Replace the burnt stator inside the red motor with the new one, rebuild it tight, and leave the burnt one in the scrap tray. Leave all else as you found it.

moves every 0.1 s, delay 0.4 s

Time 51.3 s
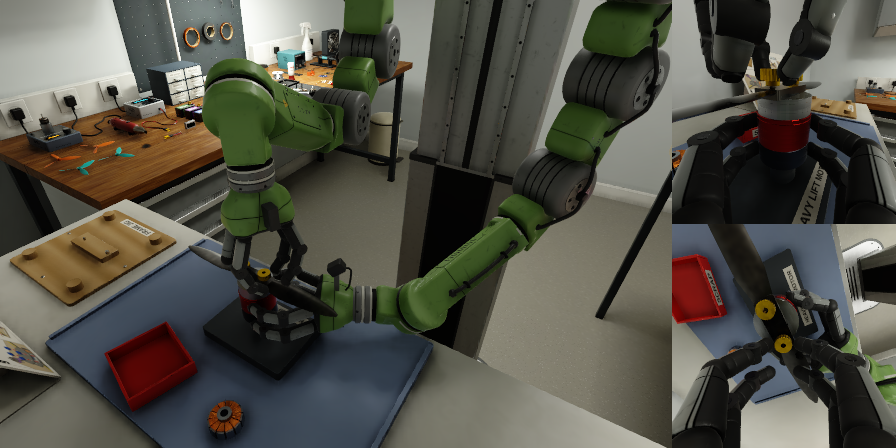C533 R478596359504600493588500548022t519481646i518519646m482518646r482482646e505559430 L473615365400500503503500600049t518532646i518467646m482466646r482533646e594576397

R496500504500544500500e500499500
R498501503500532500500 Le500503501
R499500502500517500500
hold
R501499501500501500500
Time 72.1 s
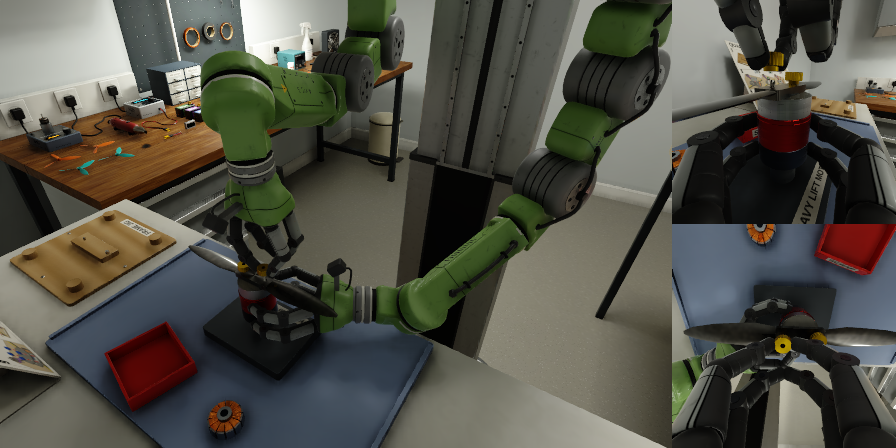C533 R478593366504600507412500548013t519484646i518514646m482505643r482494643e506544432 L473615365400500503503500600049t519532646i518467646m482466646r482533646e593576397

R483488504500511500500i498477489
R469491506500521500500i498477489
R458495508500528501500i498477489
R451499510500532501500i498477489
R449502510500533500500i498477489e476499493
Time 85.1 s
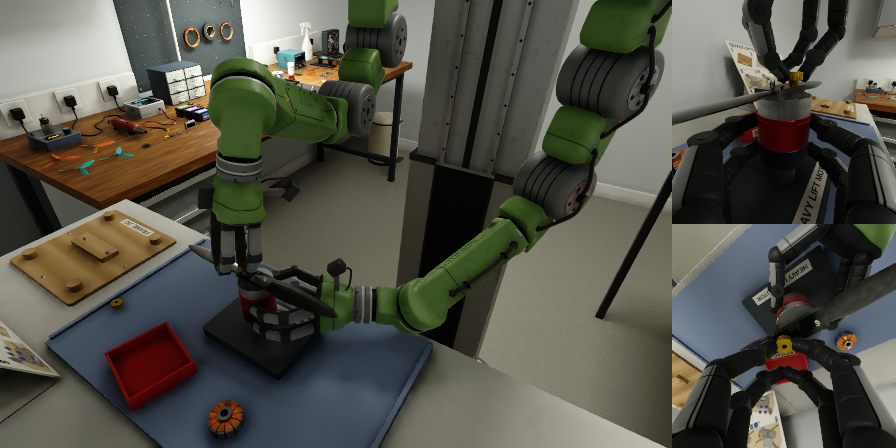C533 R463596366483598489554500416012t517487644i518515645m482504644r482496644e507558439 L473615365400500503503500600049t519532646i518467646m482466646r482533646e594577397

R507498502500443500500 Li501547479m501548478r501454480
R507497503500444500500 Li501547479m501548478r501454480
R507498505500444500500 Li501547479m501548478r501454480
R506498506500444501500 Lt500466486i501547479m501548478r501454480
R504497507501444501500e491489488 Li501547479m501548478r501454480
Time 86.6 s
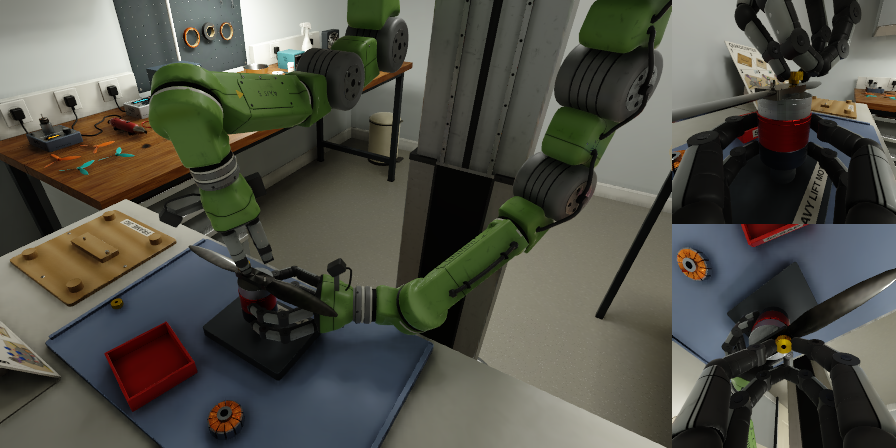C533 R470596371517598510447500585012t518486645i518514645m482504644r482496644e500542430 L473615365400500503503501600049t519532646i518467646m482466646r482533646e594578398

Li501547479m501548478r502454480
Li501547479m501548478r502454480
Rt499521490i499468482m500470481r500529481 Li502547479m501548478r502454480
R500496500500503500500t500501500i500499500m500499500r500501500 Li502547479m501548478r502454480
R500496500500509500500t500499500i500501500m500501500r500499500 Li502547479m501548478r502454480
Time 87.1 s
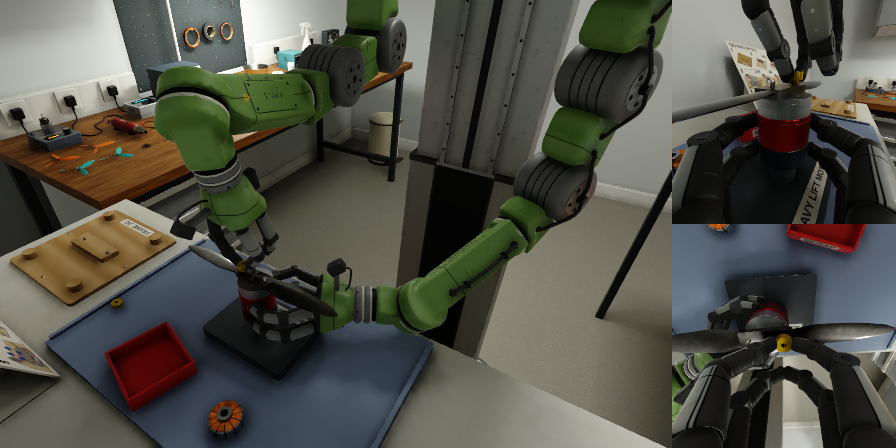C533 R469596372512598517418500557012t520486645i518514645m482504644r482496644e501541428 L473615365400500503503500600049t519532646i518467646m482466646r482533646e594578398

R502497499500519501500t500499500i500501500 Li502547479m502548478r502454480
R503498498500533501500t500500499i500501499m500501499r500499499 Li502547479m502548478r502454480
R504500497500547500500t500499499i500502499m500501499r500499499 Li502547479m502548478r502454480
R503500495500554500500e500515507 Li502547479m502548478r502454480
R502500494500556500500i500501500m500501500r500499500e502514508 Li502547479m502548478r502454480
R501500494500557500500 Li502547479m502548478r502454480e500499499
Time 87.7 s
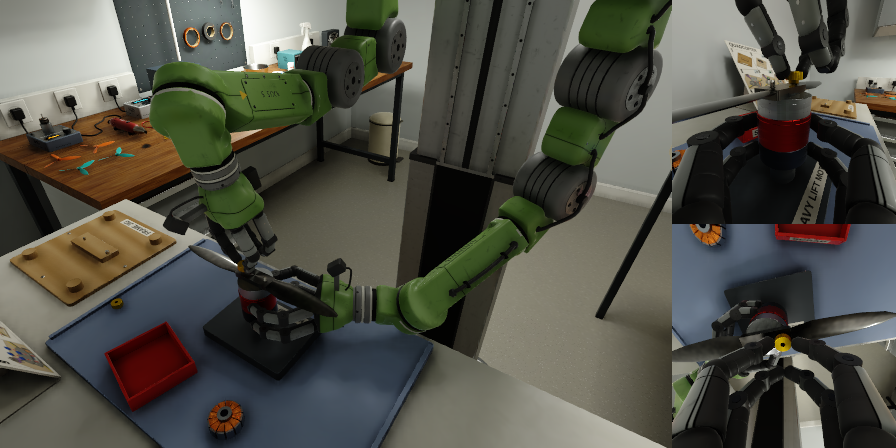C533 R470595371514598514431500572017t520483646i518516646m482507645r482493645e500541428 L473615365400500503503500600049t519532646i518467646m482466646r482533646e594578398

R500500494500558500500t500499501i500500501m500506501r500494501 Li502547479m502548478r502454480
R498499494500558500500t499499501m500509501r500491501 Li502547479m502548478r502454480
R498500495500557500500i500501501m500509501r500491501 Li502547479m502548478r502454480
R497499496500557500500t499501501m500506501r500494501 Li502547479m502548478r502454480
R495499497500558500500t499500501r500496501 Li502547479m502548478r502454480
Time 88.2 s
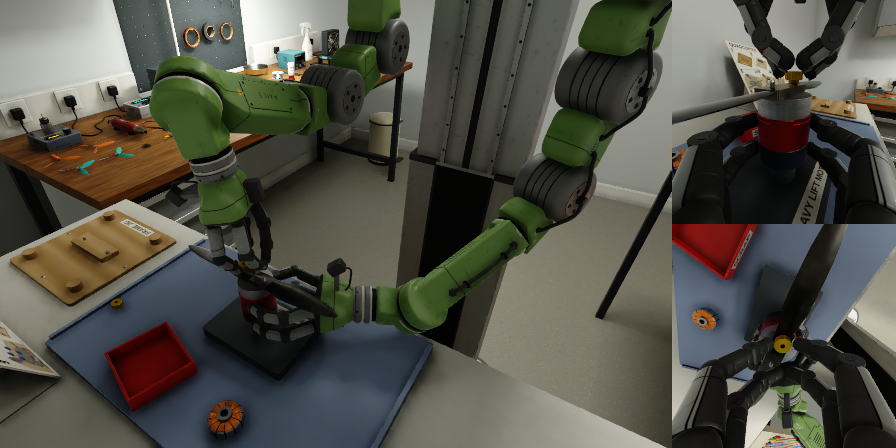C533 R471595368519598495524500597020t520482645i518518645m482508645r482492645e501550432 L473615365400500503503500600049t519532646i518467646m482466646r482533646e595579398

R494499499500557500500m500502501 Li502547479m502548478r502454480
R494499500500557500500 Li502547479m502548478r502454480
R495499501500557500500 Li502547479m502548478r502454480
R495499503500557500500 Li502547479m502548478r502454480
R495499504500557500500 Li502547479m502548478r502454480
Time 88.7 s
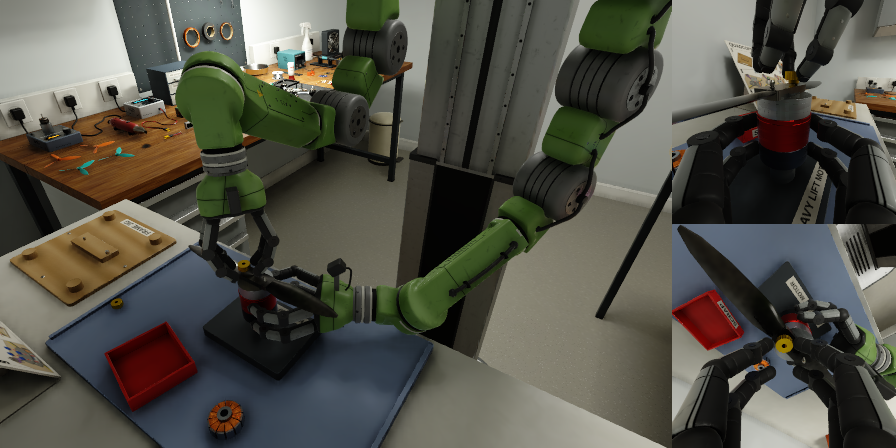C533 R468595365505598481597500525021t518481647i518518646m482518646r482482646e504562436 L473615365400500503503500600049t519532646i518467646m482466646r482533646e594578397

R496500505500557500500 Li502547479m502548478r502454480
R497500506500557500500 Li502547479m502548478r502454480
R499499507500557500500 Li502547479m502548478r502454480
R500499506500551500500e499488492 Li502547479m502548478r502454480e500501500
R501501505500540500500e499484496 Li502547479m502548478r502454480e500502500
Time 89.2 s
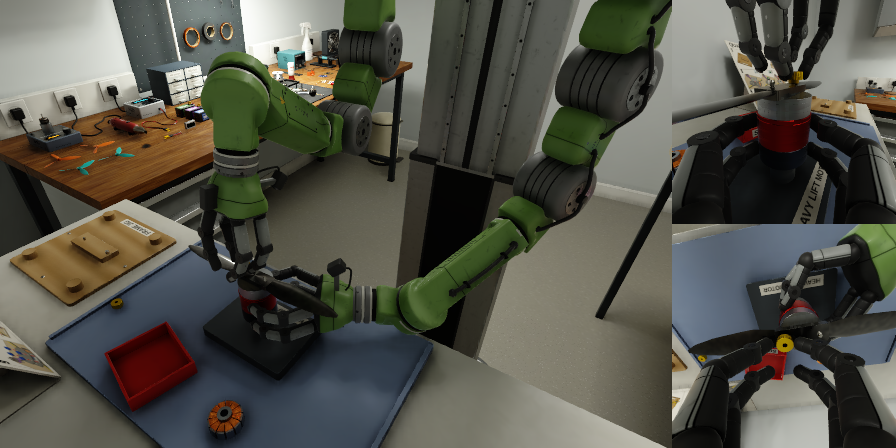C533 R464595366486598486569500428022t518481647i518519647m482519647r482481646e506567436 L473615365400500503503500600049t519532646i518467646m482466646r482533646e594578397

R501501504500525500500e500489497 Li502547479m502548478r502454480
R501500502500511500500e499495499 Li502547479m502548478r502454480e499500500
Li502547479m502548478r502454480
Li502547479m502548478r502454480
Li502547479m502548478r502454480
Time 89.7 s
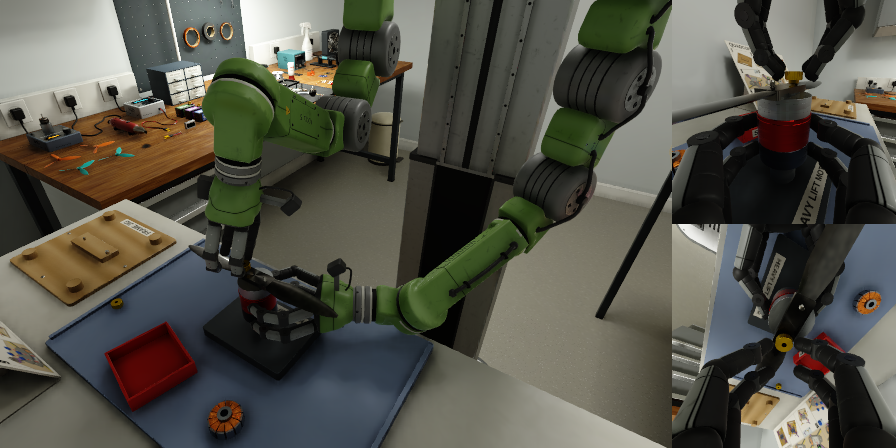C533 R463596369480598503487500401022t518481647i518519647m482519647r482481646e505563432 L473615365400500503503500600049t519532646i518467646m482466646r482533646e594578398

Li502547479m502548478r502454480
Li502547479m502548478r502454480
R501500501 Li502547479m502548477r502454479
Li502547479m502548477r502454479
Li502547479m502548478r502454480
Li502547479m502548478r502454480
Li502547479m502548477r502454479
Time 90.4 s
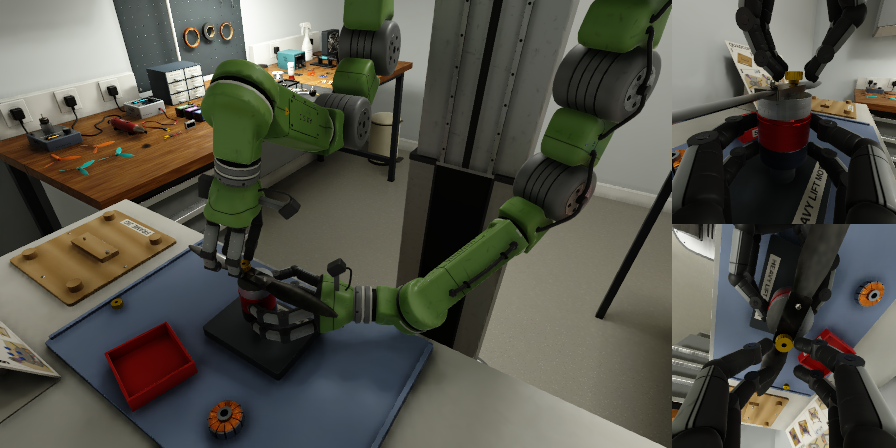C533 R463596369481598504482500402022t518481647i518519647m482519647r482481646e505562432 L473615365400500503503500600049t519532646i518467646m482466646r482533646e594578398

Rt500503500i500497500m500497500r500502500 Li502547479m502548477r502454479
R501500500500499500500t500505500i500495500m500495500r500505500 Li502547479m502548477r502454479
R501500500500498500500t500505500i500495500m500494500 Li502547479m502548478r502454480
R501500500500497500500t500505500i500500499r500505500 Li502547480m502548478r502454480
R501499500500497500500t500504498i500495498m500496498r500504498 Li502547479m502548477r502454479
R501499500500495500500t500509495i500486494m500488494r500511495 Li502547479m502548477r502454479
R501499499500491500500t500515493i500477490m500481490r500518491 Li502547479m502548477r502454479
R501499498500479500500t500516493i500476489m500482491r500517492 Li502547480m502548478r502454480
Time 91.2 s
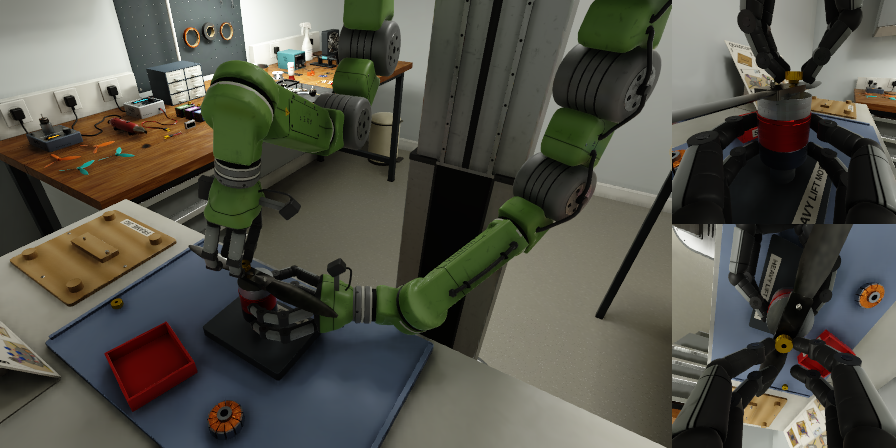C533 R463596369481598503484500401016t518484647i518517647m482514647r482485646e505562432 L473615365400500503503500600049t519532646i518467646m482466646r482533646e594578398

R501499497499465500500m500487494 Li502547480m502548478r502454480
R502499495499453500500i500477490 Li502547479m502548477r502454479
R504499495500446500500 Li502547479m502548477r502454479
R505499495500442500500 Li502547479m502548477r502454479
R506499496500441500500 Li502547479m502548477r502454479
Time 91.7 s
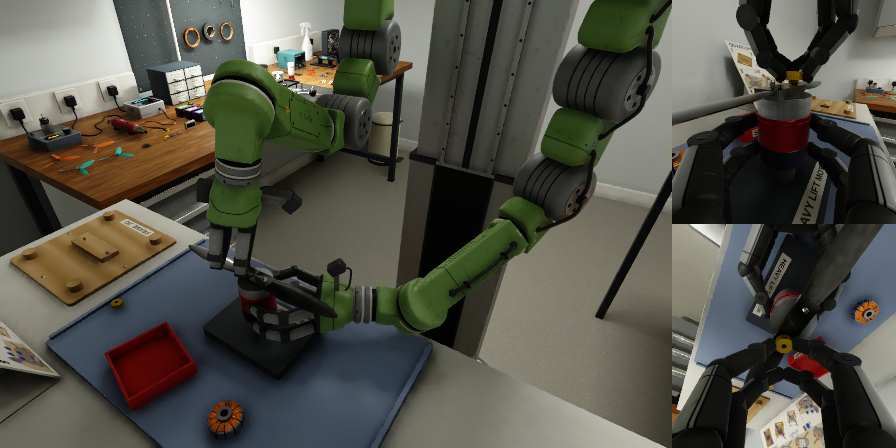C533 R463596368481598499509500400013t518486646i518515646m482505642r482494643e506563433 L473615365400500503503500600049t519532646i518467646m482466646r482533646e594578398

R507499498500442500500 Li502547479m502548477r502454479
R508499499499442500500 Li502547479m502548477r502454479
R508499500499441500500 Li502547480m502548478r502454480
R508499502500441500500 Li502547480m502548478r502454480
R508499504500441500500 Li502547479m502548477r502454479
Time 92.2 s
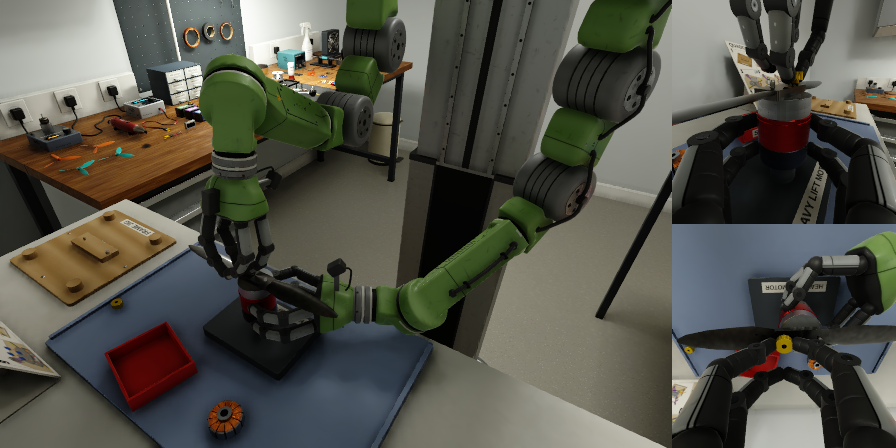C533 R465596365492598483590500456013t518486646i518515646m482505643r482494643e506563438 L473615365400500503503500600049t519532646i518467646m482466646r482533646e594578398

R507499505500441500500 Li502547479m502548477r502454479
R506499506500441500500 Li502547479m502548477r502454479
R505499507500441501500e494474491 Li502547480m502548478r502454480e500501500
R503499508500441501500 Li502547480m502548478r502454480
R501499508500441500500 Li502547479m502548477r502454479
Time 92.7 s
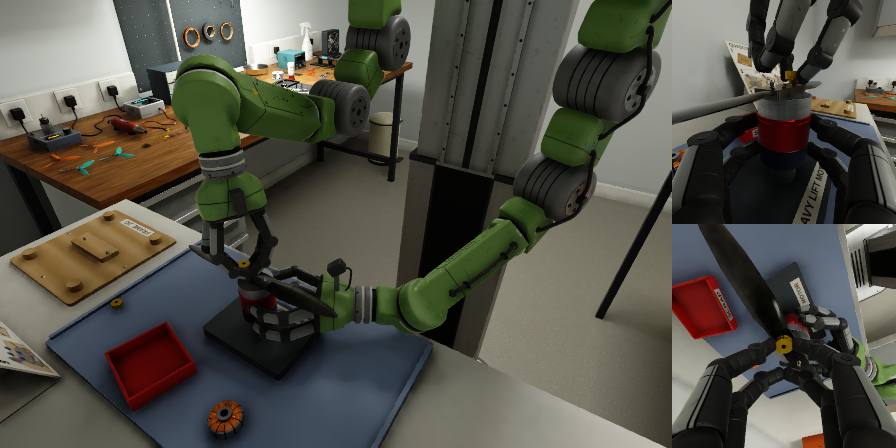C533 R469596365512598484580500560013t518486646i518515646m482505643r482494643e504557437 L473615365400500503503500600049t519532646i518467646m482466646r482533646e594578398

R500499508500442500500 Li502547479m502548477r502454479
R499499508500442500500e498487491 Li502547479m502548477r502454479
R497499507500444500500e499494492 Li502547480m502548478r502454480
R497499505500451500500e500497494 Li502547480m502548478r502454480
R498499503500470500500 Li502547479m502548477r502454479
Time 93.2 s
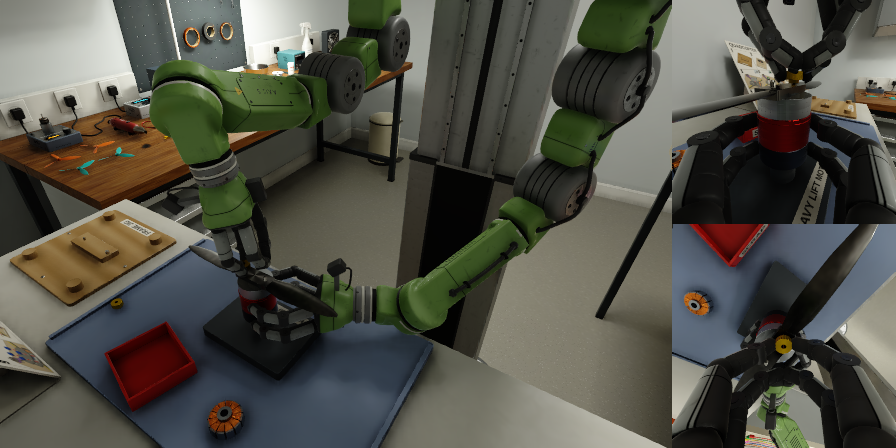C533 R471596369520598504484500599013t518485646i518515646m482505643r482494643e501545432 L473615365400500503503500600049t519532646i518467646m482466646r482533646e595578398

Lt499467486i502547479m502548477r502454479
R500499501499498500500 Li502547479m502548477r502454479
Li502547480m502548478r502454480
Li502547480m502548478r502454480
Rt500512495i500483493m500491496r500510496 Li502547480m502548478r502454480
